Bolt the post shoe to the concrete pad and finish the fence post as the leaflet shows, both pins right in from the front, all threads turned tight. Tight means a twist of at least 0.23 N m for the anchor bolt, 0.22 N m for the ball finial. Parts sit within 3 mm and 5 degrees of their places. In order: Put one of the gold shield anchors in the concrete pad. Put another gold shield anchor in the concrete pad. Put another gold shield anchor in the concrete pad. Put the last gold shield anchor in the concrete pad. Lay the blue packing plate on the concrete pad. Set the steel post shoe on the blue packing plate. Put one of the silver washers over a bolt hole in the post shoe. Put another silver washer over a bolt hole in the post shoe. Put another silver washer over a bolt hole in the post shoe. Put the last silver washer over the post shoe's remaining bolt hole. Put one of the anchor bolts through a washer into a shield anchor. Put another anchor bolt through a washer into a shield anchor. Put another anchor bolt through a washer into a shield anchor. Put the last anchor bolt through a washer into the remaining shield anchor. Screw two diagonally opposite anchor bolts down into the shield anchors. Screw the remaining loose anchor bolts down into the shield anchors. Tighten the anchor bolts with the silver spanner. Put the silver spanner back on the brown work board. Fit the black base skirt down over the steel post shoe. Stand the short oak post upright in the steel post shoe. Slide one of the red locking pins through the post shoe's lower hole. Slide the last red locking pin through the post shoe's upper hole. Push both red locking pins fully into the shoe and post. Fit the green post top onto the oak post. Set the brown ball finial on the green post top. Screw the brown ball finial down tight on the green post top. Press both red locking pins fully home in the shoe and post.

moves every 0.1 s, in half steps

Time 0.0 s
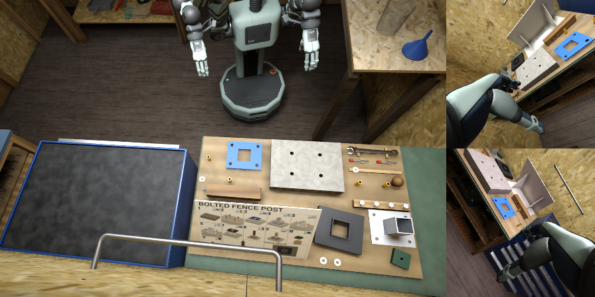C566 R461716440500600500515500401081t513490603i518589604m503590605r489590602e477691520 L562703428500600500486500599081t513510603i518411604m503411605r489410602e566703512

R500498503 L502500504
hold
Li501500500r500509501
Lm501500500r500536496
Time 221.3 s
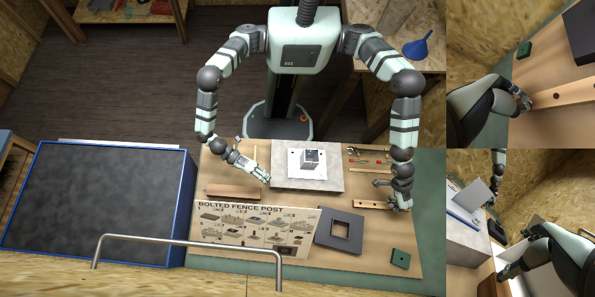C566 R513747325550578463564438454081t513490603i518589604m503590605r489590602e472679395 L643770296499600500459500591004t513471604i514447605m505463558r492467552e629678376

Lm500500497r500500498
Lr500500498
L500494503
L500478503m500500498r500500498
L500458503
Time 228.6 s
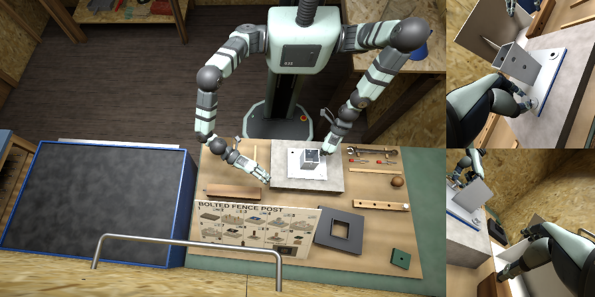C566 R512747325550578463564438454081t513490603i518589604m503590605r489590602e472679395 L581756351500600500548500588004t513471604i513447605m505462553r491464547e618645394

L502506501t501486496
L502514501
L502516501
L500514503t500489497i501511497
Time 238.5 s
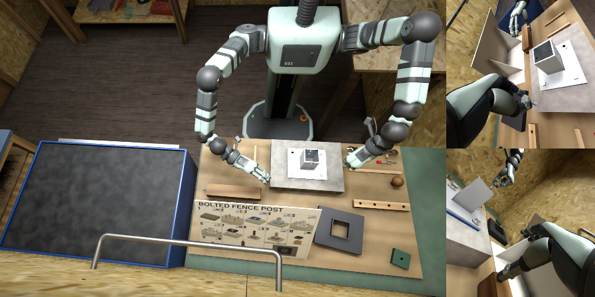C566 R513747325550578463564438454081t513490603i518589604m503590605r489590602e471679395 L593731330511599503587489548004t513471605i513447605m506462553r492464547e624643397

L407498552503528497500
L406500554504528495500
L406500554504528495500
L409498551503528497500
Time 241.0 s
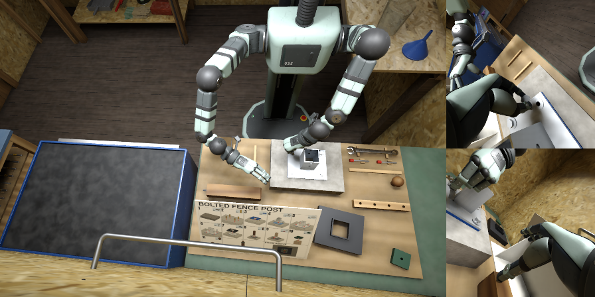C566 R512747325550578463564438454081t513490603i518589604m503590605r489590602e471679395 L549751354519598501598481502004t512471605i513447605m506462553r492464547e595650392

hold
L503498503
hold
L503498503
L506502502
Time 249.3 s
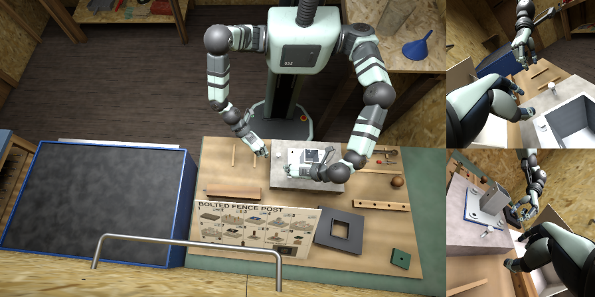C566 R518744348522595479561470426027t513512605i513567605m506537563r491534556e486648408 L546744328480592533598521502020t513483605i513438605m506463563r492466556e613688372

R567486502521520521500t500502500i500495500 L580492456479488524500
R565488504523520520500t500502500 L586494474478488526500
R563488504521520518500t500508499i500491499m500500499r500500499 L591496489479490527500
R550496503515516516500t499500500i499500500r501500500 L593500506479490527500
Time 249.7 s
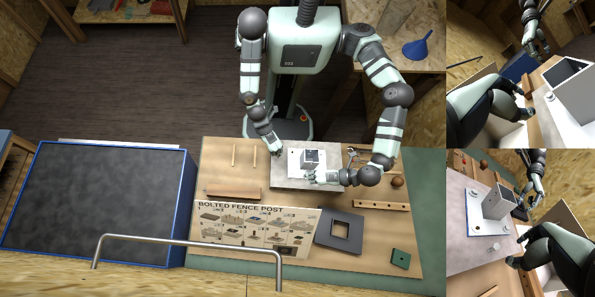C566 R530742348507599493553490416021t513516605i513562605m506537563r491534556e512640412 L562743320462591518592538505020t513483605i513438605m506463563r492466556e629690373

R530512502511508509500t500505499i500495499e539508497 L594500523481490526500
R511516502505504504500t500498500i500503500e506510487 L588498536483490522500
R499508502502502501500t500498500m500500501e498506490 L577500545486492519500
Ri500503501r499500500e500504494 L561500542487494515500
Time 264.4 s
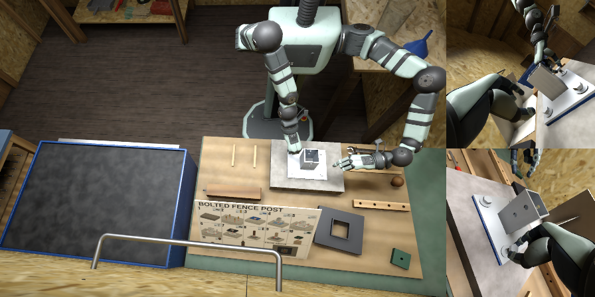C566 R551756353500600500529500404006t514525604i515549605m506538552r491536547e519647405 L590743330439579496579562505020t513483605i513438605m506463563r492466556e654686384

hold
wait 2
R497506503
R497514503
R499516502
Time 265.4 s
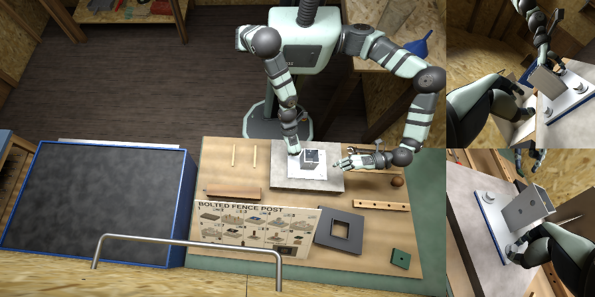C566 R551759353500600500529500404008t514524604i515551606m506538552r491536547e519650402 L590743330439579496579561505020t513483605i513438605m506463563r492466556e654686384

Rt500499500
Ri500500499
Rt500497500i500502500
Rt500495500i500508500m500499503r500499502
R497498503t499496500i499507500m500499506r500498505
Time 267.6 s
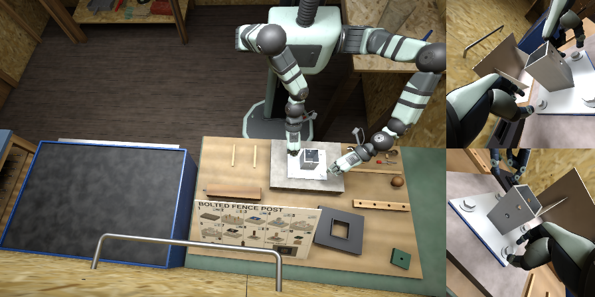C566 R552756353502600499498499400015t513520604i513559605m505536562r491534555e522649404 L584749328470595491580530552014t512479604i513442605m505463562r492466556e644664387

L484508500511470481500t500501500
L484510500511472481500
L483508498511472481500
L481508497513472479500
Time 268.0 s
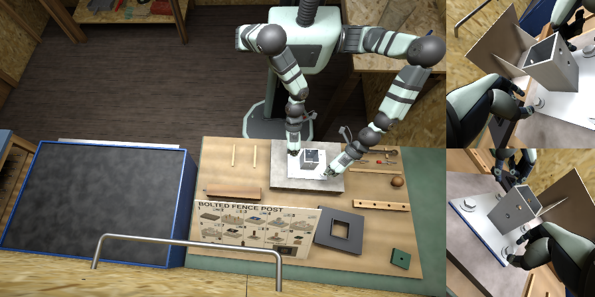C566 R552756353501600499498499400015t513520604i513559605m506536562r491534555e523650403 L581751328486599494569514571015t512480604i513442605m505463562r492466556e633656388

L481508497513472479500
L483510498509474481500
L489516501506480487500
L494522500504488493500
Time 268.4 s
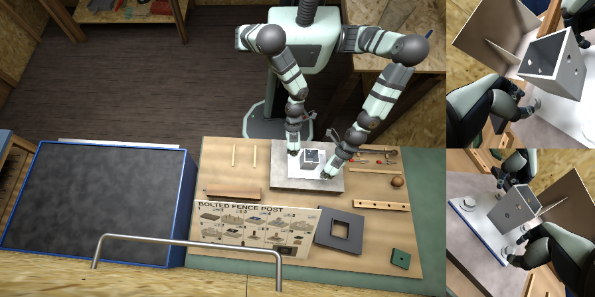C566 R551755353502600499498499400015t513520604i513559605m505536562r491534555e523650404 L579754328498600499558502582015t512480604i513442605m505463562r492466556e620653387

L497516500501496496500
hold
L497498503500500500500
R499498504 L499498504
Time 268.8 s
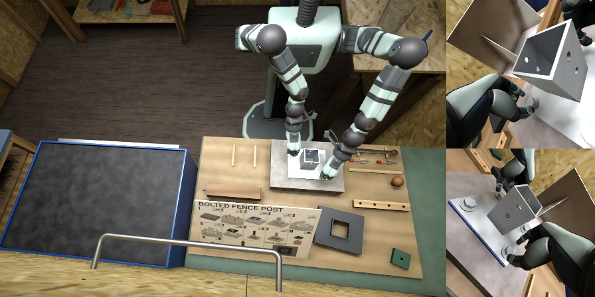C566 R552755353502600499498499400015t513520604i513559605m505536562r491534555e523650404 L579756327500600500556500583015t512480604i513442605m505463562r492466556e618654386

hold
hold
L499498502
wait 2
R499502502500488500500t500501500i500498500 L499502502500488500500t500499500
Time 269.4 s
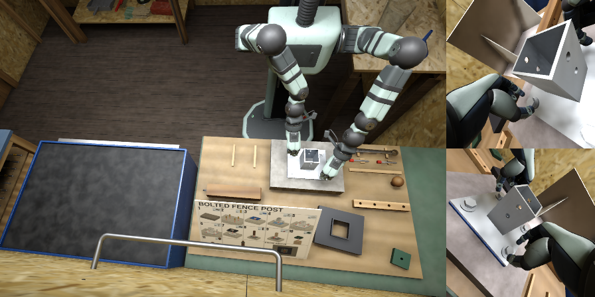C566 R552756353501600499499499400015t513520604i513559605m505536562r491534555e523649404 L579756327500600500555500583015t512480604i513442605m505463562r492466556e619654386

R499506502500476500500t500502500i500497499 L499504502500474500500i500501500r500500499
R497508503500468500500t500507499i501492498m500500499r500500499 L497506503500468500500t501493499i501506499m501500499r500500498
R499506504500464500500t500501500i500499500m500501500r500500501 L499506502498464499500t500499500i500501500m501500500r500500499
R500506503500464500500t500504499i500496499m500500499r501500500 L499506502498464499500t500496500i500503500
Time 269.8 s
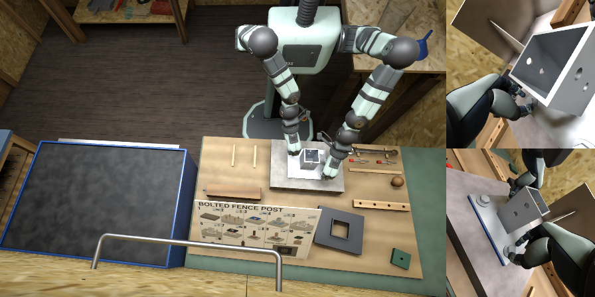C566 R552757353501600499524499403009t513524604i513554605m506537562r491534555e516650402 L579758327500600500533500595010t513477604i513445605m506463562r492466555e614654386

R500508503500464500500t500509498i501491498m500500498r500500498 L499506502501464498500t500502501i500498501r500500501
R500508503501464498500t500498501i500503501m500500501r500499500 L499506502500464500500t500497500i500503500
R500506503501466498500r500500501 L500506503500464500500t500502500i500499500
R500508506500468500500t499494501i499507501 L499506504500468500500
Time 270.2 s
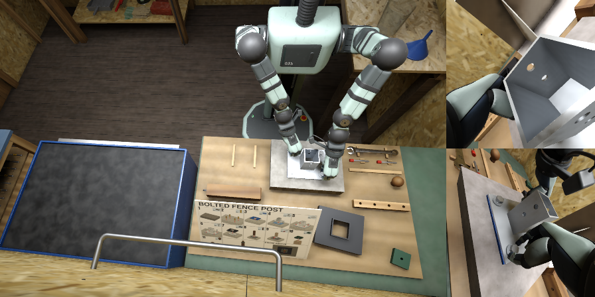C566 R552759354501600499548499412011t513523604i513556605m506537563r492534555e508652399 L579759327499600500506500600010t513477604i513445605m506463562r492466555e606654386

R500506503500476500500t499497500i499502500 L499506502498476499500
R502502501500486500500t500499500 L499502502500486500500
Rt500501500
hold
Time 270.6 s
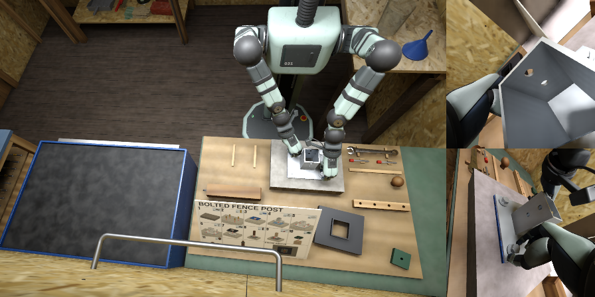C566 R552760353501600499556499417013t513522604i512557605m506537563r492534555e505653398 L578760327499600500497500600012t512478604i513444605m506463562r492466555e603655386

Rt500502500i500498500 Lt500498500
Rt500505500i500495500 Lt500495500i500503500
hold
Rt500505500i501495500 Lt500501500i500503500
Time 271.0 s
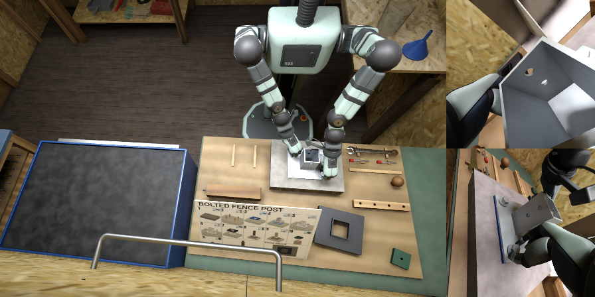C566 R552760353501600499556499417008t513525605i513554606m506537563r492534555e505653398 L578760327499600500497500600009t512476605i513446605m506463562r492466555e603655386

Rt500502499i500497499 Li500504500
Rt501508497i502491497m500500498r500500499
Rt501514495i502485495m500500497r500500497 L502500501t501499500i500501500
Rt501516494i503484494 Lt501492498i501505498m500500499r500500499
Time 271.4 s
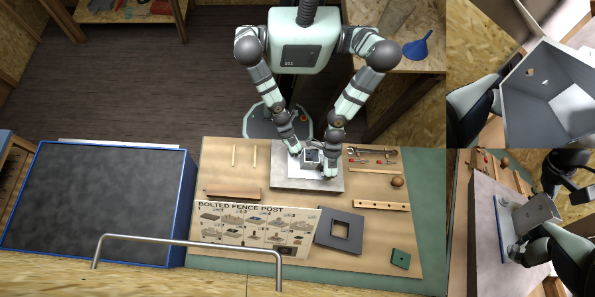C566 R552760353501600499556499417005t513526604i513552605m506537561r492534554e505653398 L578760327499600500497500600009t512478604i513448605m506463562r492466555e603655386

Rt501516495m500500497r500500498 Lt501486496i501510496m500500497r500500497
Rr500500498 L500498503t501485496i502512496
R500498503500506500500m500500497r500500498 L500498503500506500500i502512496m500500497r500500498
R500498503500540500500r500500498 L500498503500540500500t502486496i502513496m500500497r500500498
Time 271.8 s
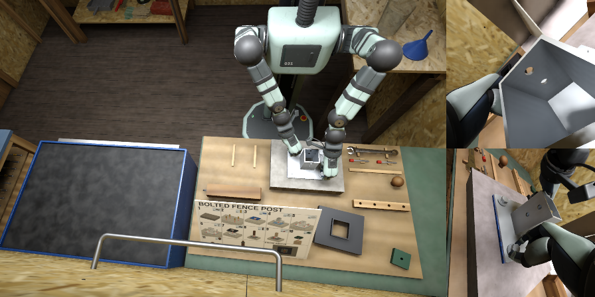C566 R552760353501600500550499414005t513527604i514552605m506537557r492534551e506653398 L578760327500600501504499600006t512474604i513450605m506463559r492466552e604655386

R499498502502576501500 L500498503500576500500t502486496i502513495r500500498
R499498502500592503500i502484494m500500497r500500498 L503498503499592502500i502513495m500500497r500500498
R500498500499598502500e579522500 L502498501499598502500t501485495i503514494r500500498
R500498500497602500500e546552474 L499498502500602500500m500500498r500500498
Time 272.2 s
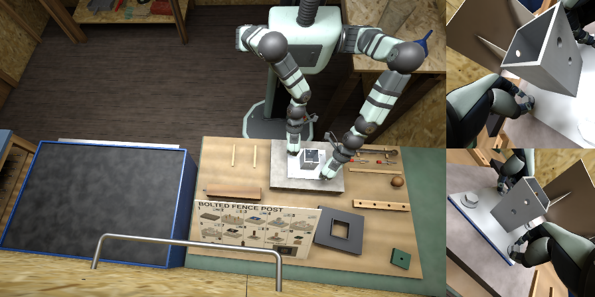C566 R552760354501600500483500401004t510527604i514551605m506537554r492534549e523654400 L579760327500600500567500574005t515473604i514449605m506463556r492466550e618657384

R498496499497604500500t505515495m500501498r500501498e531574458 L497498500500606500500t498486495m500500498r500499498
R497496500497584500500t503508498i500493498m500500499r500500499e527564468 L499498502499584502500t499493498i500508498m500500499r500500499
R499496502500540500500t501500500i500501500m500500501r500500501 L500498503499540502500t500499500i499499500m500500501r500500501
R499496502500486500500 L500496503500484500500t501500500
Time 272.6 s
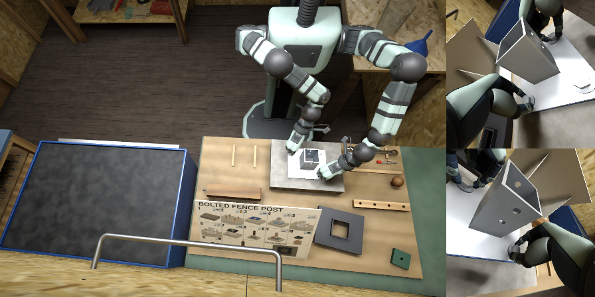C566 R552760354501600500442501419007t510526604i514553605m506537554r492534549e528665394 L579760327499600500593501537007t514474604i513448605m506463555r492466549e623664381

R496498502500434500500t501500500i501501500 L499498502501432498500t500501500i500499500
R495500503500404500500t500500499i500501500 L497498503501404498500
R496502505501398498500t500500499i500501500 L497500503501398498500t500501500i500500499
R497502503501400498500t501506499i499496499m500499507r500499506 L497500503500400497500t499495499i500504499m499501506r500501505e444480510
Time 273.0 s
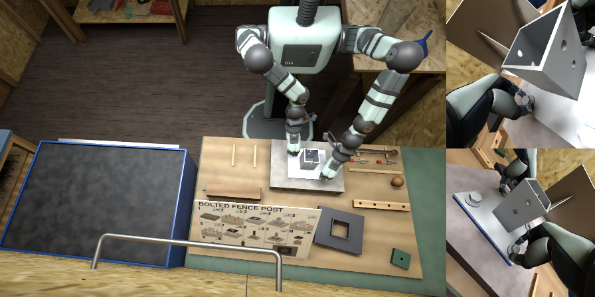C566 R552760354500600500498500400009t511524604i514554605m506537555r492534549e513659394 L579760327499600501555500584009t514476604i513446605m506463556r492466550e617657384

R500500503501402498500t502512497i500489497m500499505r500500504e388502501 L499500502500404497500t500488497i501510497m499501504r500500504
R500498503500410497500t503517495i502484494m500500501r500501500 L499498502498412499500t500483495i502515495m499500500r500499500
R500498503500444497500t502516495m500500497r500500498 L499496502498446499500t501484495i502514495m500500497r500500498
R502498501500488497500r500500498 L499498502500488500500t503484495r500500498
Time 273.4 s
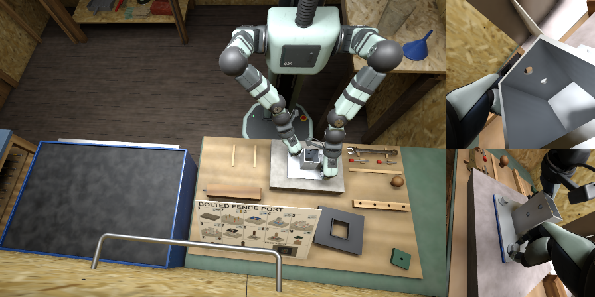C566 R551760353501600500555499416004t513528604i514552605m506536557r492534551e494660395 L578760327500600500499500600004t511474604i513449604m505464557r492466552e605656386

R503498503500538500500t500515495m500500497r500500498e521506491 L502498501500538500500m501500497r500500498
R503498503500574500500r500500498e563504488 L502498501500576500500r500500498
R502498501500592500500m500500498r500500498 L502498501499592502500m500500498r500500498
R500496500499598502500 L499498502500598503500
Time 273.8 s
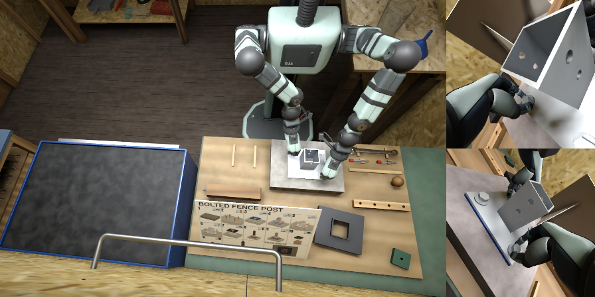C566 R552760354501600501502500400003t510528604i514552605m506536555r492534549e506660394 L579760327500600500552500585004t514473604i513449604m506464555r492466549e616656385

R498496499499602502500t504515495m500501498r500501498e609522499 L499498502500600500500m500499498r500499498
R497496497499606502500 L499498502499604502500
R498496499497584500500t502508498i500493498m500500499r500500499 L499498502499584502500t500492498i501507498m500500499
R497496500497540500500t500501500i500501500m500499501r500499501 L499498502500540500500t499500500i500501500m500501501r500501501
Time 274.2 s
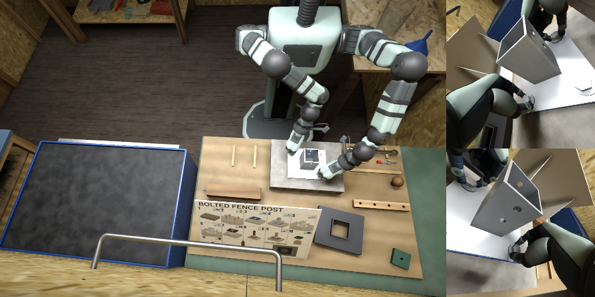C566 R552760354501600500441501419005t509527604i514552605m506537553r492535548e526665394 L579760327499600499593501536005t515473604i513448605m506463553r492465548e623663381

R496496502499486502500t501500500 L497498503501484498500t499501500i500499500
R496498502500434500500t501500499i501501500 L497498503501432498500t499501500
R497500503501406498500i500501500 L497498503501404498500t499501500
R496500505501398498500t500500499i500502500 L497498503501398498500t500501500i500499500
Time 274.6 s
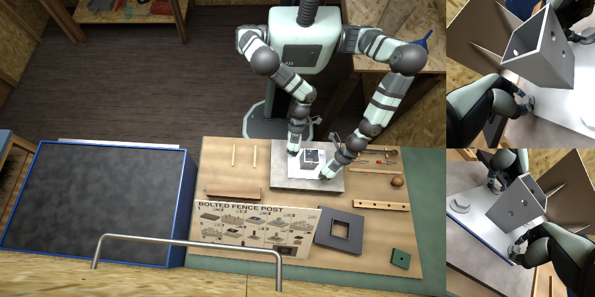C566 R552760354501600500478500402007t510525604i515554605m506536554r492534549e517661394 L579760327500600501570500571008t514475605i513447605m506464554r492466549e621659383

R497500503500400500500t502501500i498501500m499500508r500500507 L497500503500400500500t499496499i500501500m499500508r500500507
R499500502498402499500t503507499i500493498m499500507r500500506e401490507 L499500502498404499500t500489497i501508498m500500507r500500505
R500498503500410497500t503514496i501487496m500501502r500501502e430490514 L499498502500412497500t501483495i502514496m500499502r500499501
R500496503500444497500t503516495i502485495m500500497r500500498 L499496502498446499500t502482494i502515495m500500497r500500498
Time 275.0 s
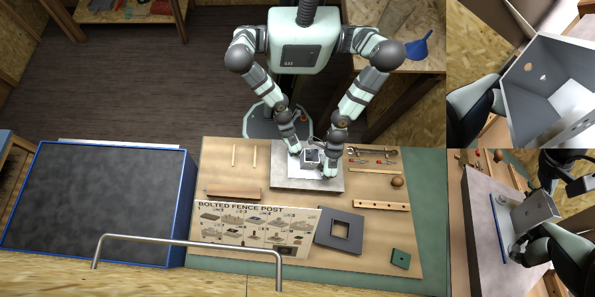C566 R551760354501600499552499415004t513528603i513553604m505536559r492534553e498658396 L578760327500600500501500600005t511474604i513449605m506464559r492466552e606655386

R502496501501486498500t502514495 L500498500498488499500r500500498
R502498501500536500500t500514496m500500497r500500498 L502498501500536500500m500500497r500500498
R502498501500576500500r500500498e572494496 L502498501502574501500t505482494r500500498
R502498501499594502500t500514495m500500497r500500498 L502498501502594501500t504483495i502512496m500500497r500500498
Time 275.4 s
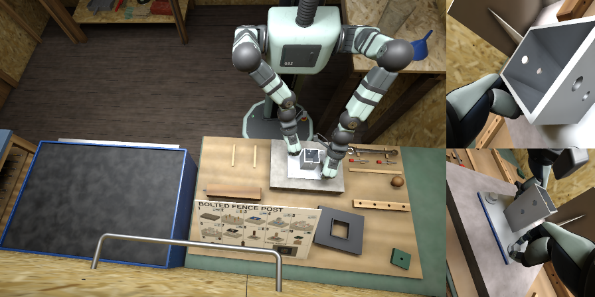C566 R552760354501600500521500402004t512528604i514553604m505536556r492534550e504657396 L579760327500600501535499594004t513473604i513449605m506464556r492466550e611655385

R501496498499598502500 L500498500499600502500t503487496i501509497m500500498r500499498
R500496497499602502500m500501498r500500498e602524501 L499498502499602502500t502486495i502511496m500499498r500499498
R497496497497606500500e585544494 L497498500499606502500t501484494i502513495
R497496500497584500500t502508498i501494498 L499498502499584502500t500492498i501507498
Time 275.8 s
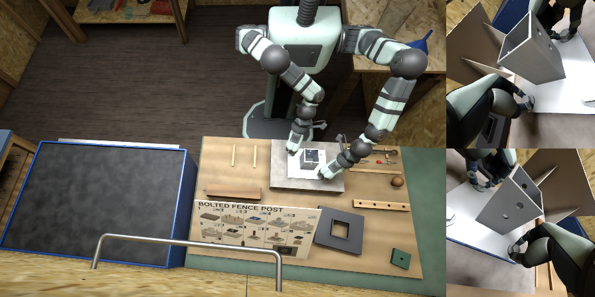C566 R552760354501600500448500415005t510527604i514552604m505537553r492534548e525662395 L579760327500600500590501544005t515473604i513449605m506463553r492465548e622662382

R497496500500542500500t501501500i500501500m500499501r500500501 L499496502500540500500t499500500i500500501m500501501r500501501
R496496502500484500500t501500500m500499501 L497498503501484498500t499501500i500499500
R496498502500432500500i500502500 L496498502501432498500t499501500
R497500503500404500500t501501499 L496498505500404500500t499501500i500500499
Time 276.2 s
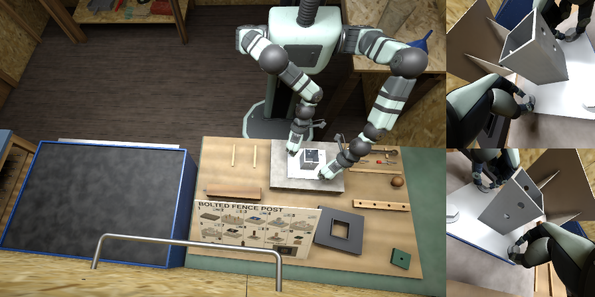C566 R552760353501600500469500405007t511525604i514553604m505536554r492534549e524661395 L579760327500600500577500564007t514475605i513447605m506464554r492466549e622661382

R496500505501400498500t500500499 L496498505500400500500t500501500i500499500
R497500503501400498500t502500500i499501501m500500508r500500506 L499500502501400498500t498499500i500502501m500500508r500500507
R499500502501402498500t502504500i500499500 L499500502501402498500t499493498i500504499r500500506
R500500503501410498500t502511498i501492498m500501504r500500502 L499498502498412499500t500487496i502511496m500499504r500500502
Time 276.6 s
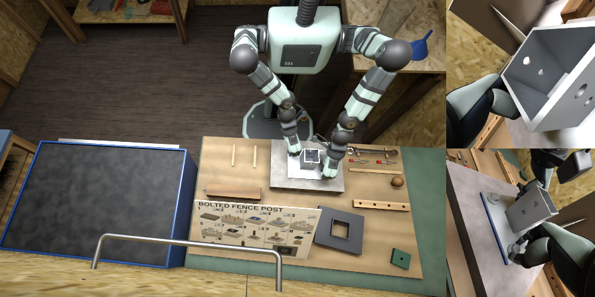C566 R552760354500600500533500406008t512525604i513555605m505536560r492534554e502658395 L579760327499600501522499598008t513476605i513447606m506464560r492466554e610655385

R500498503500444497500t502517495i502486495m500500498r500500498 L499498502498446499500t502481494i502515494m500500498r500500498
R502498501500488497500 L502498501500488500500
R504498501500536500500t501514495i502486495m500500497r500500498e522504493 L502498501500536500500m500500497r500500498e538502493
R504498501500574500500m500500497r500500498e556508487 L502498501500574500500t504484494i502513495m500500497r500500498
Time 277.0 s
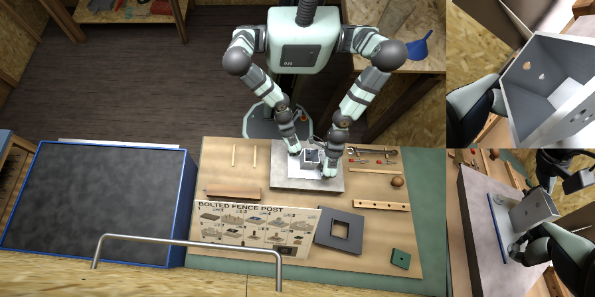C566 R551760354501600500537500407004t513528604i514553604m505536557r492534552e496660395 L578760327500600500518500598005t512474604i513449605m506464558r492466551e607655385

R503498500500592500500r500500498 L502498501500592500500r500500498
R501496498499598502500i501487496m500500497r500500498 L502498501499598502500m500500497r500500498
R500496497499602502500e613520500 L500498500500604503500
R498496499499606502500t503515495r500500498 L499498502500606503500t501484495r500499498
